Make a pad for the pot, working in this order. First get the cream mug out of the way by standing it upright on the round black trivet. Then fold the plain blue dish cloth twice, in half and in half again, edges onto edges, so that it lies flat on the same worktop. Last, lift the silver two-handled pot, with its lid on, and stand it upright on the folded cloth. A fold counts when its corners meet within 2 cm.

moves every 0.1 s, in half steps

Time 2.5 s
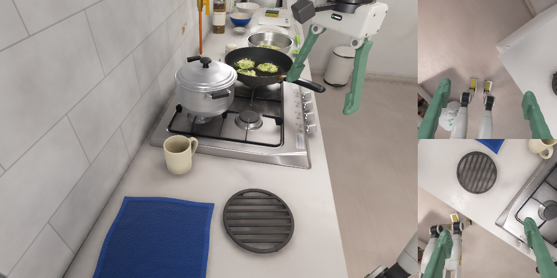C542 R552566358500600500445500584124e588473423 L578583254500600500445500584124e642480220

hold
R500506500 L500506500
R500520500e497518499 L500520500e496520495
R500536500e495536498 L500538500e494540492
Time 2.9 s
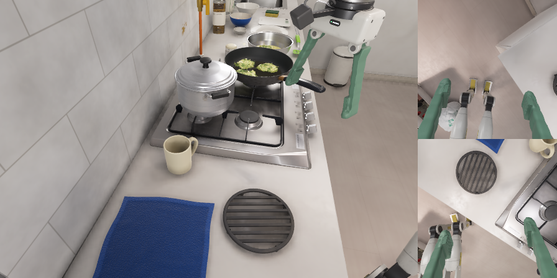C542 R552569358500600500445500584124e587475423 L578586254500600500445500584124e641482219

R500546500e493546499 L500548500e491550489
R497548499500500500500e491544500 L498548501500500500500e491548489
R500542500e494542501 L500542500e492544493
R500538500e496540502 L500538500e494540492
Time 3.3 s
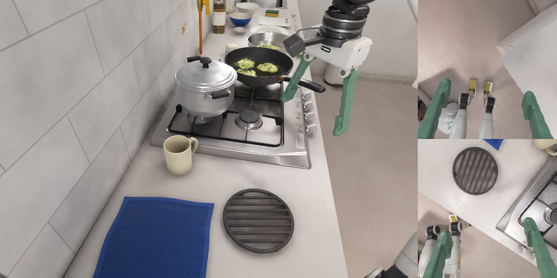C542 R552578358500600500445500584124e585485423 L578596254501600500445500584124e639493217

R500536500e496538502 L500536500e494540492
R500536500e498538501 L500536500e494540492
R500536500e499538503 L500534500e496540491
R500528500e503536503 L500526500e499536492
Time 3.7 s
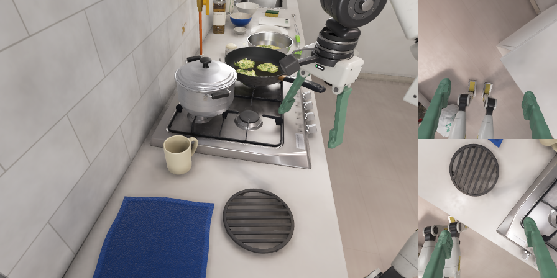C542 R552587358500600500445500584124e585494423 L578604254500600500445500583124e638502215

R501512502e507522501 L500512500e499524494
R503502501
hold
hold
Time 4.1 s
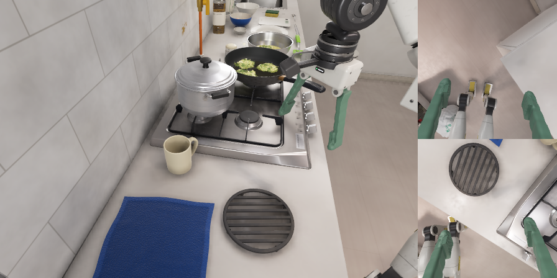C542 R552588358500600500445500584124e586496423 L578605254500600500445500584124e638505214

hold
R485506505
R469510510500498500488
R446516516
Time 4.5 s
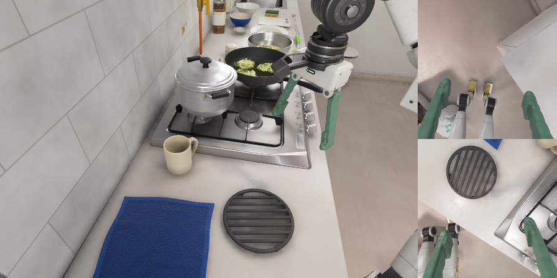C542 R549589359500600500445500583124e584497423 L578605254500600500445500584124e638505214

R425522523500498500500
R413526526500496500500
R408528529501496502500
R406528529499496503500
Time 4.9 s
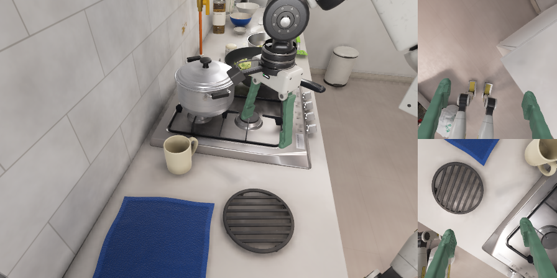C542 R528595365501600500442501582112e577499419 L578605254500600500445500584124e638505214

R405528528499494503500
R406528529501494502500
R404528530502496504500
R403528528502496504500
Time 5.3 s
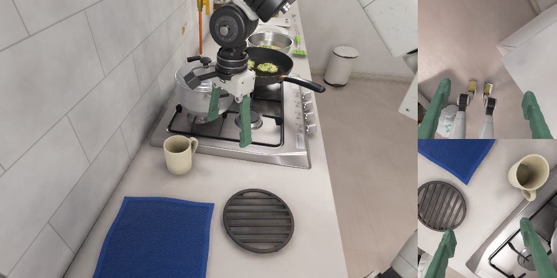C542 R509600371501600500439501580112e568502413 L578605254500600500445500584124e638505214

R405528528501496502500
R405528528499496503500
R405528528499494503500
R409526528
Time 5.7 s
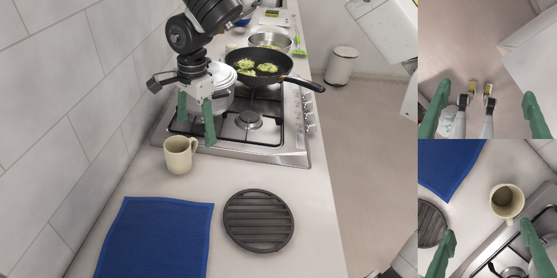C542 R489607377501600499436501577112e557507402 L578605254500600500445500584124e638505214

R418524524502496504500
R438518517
R461510511499498503500
R480504505
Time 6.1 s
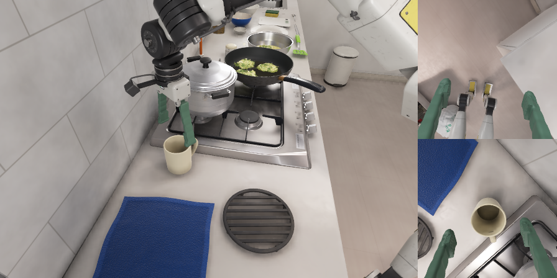C542 R474611382501600499435501576112e549514393 L578605254500600500445500584124e638505214

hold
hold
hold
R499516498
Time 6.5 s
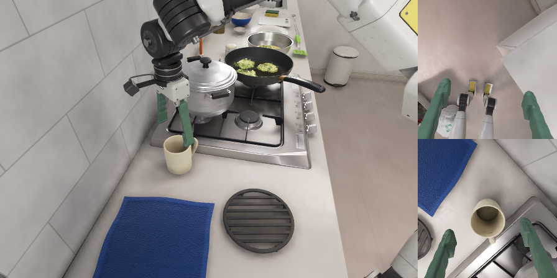C542 R474611382500600499435500576112e549514393 L578605254500600500445500584124e638505214

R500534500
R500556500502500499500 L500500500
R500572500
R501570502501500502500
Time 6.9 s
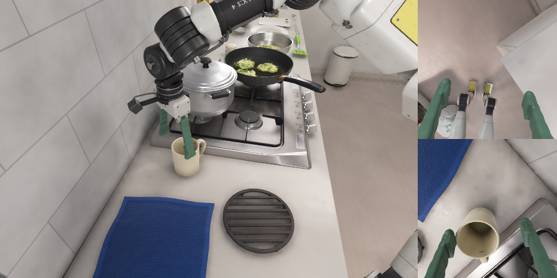C542 R474622382501600500435500576112e546520394 L578605254500600500445500584124e638505214

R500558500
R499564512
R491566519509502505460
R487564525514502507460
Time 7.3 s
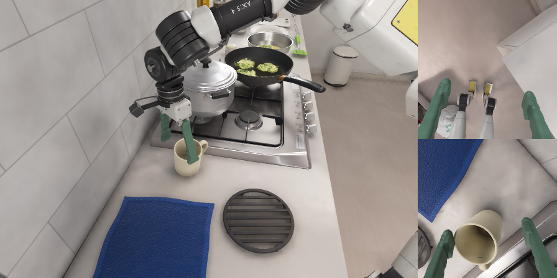C542 R476625378504600493435508575116e544523395 L579605253500600500445500584124e638505214

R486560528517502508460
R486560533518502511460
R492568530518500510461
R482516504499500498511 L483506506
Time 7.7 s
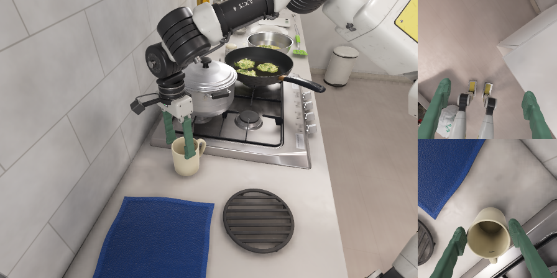C542 R477623378506599491434511575075e544523395 L580604253499600500445499584124e638505214

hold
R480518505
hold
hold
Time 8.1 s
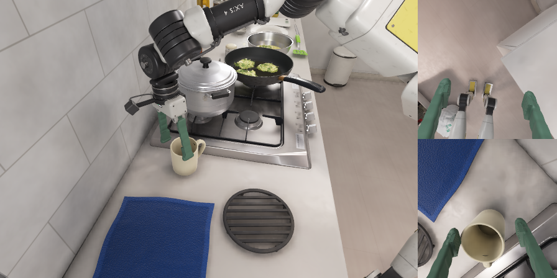C542 R474624378506599491435511575097e543524393 L579605254500600500445500584124e638505215

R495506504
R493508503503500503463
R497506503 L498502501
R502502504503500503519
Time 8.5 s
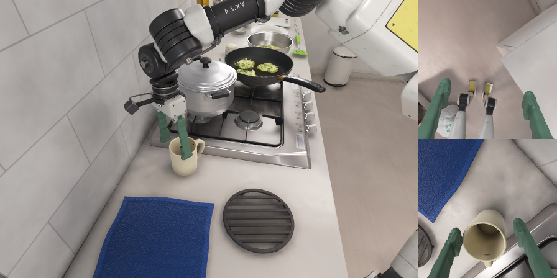C542 R474623378506599491435511575091e544523394 L578605254500600500445500584124e638505214

R504496505506500504500
R505492506507500506500
R512486508510500507500
R521482508513502509500
